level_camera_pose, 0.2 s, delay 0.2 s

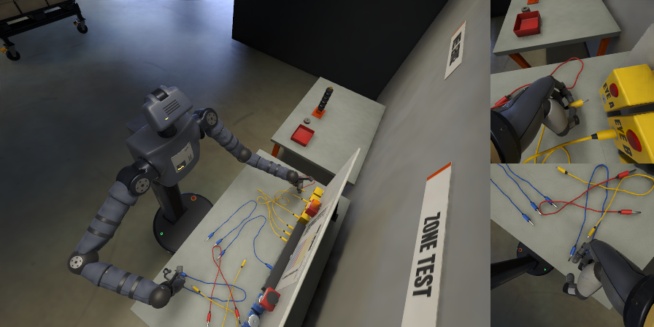R -207 1169 183, -45 64 62, 71 68 -19, 14, tips 17 27 106, 17 67 108, 7 44 74, -10 41 66, -22 39 59. L 502 1265 690, 32 87 -38, -37 -25 -90, 1, tips 17 -34 107, 19 -55 109, 7 -45 63, -10 -43 56, -22 -42 51. Base. Camera 1311, 9 82 57, 99 -11 0
R448792296455564562571568481014t500500500i500500500m500500500r500500500l500500500 L626816422532587462463475410001t500500500i500500500m500500500r500500500l500500500 B500500500

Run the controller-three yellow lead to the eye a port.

R448792296455564562571568481013l501500500 L626816422533587462464475410000t501494497i501506496
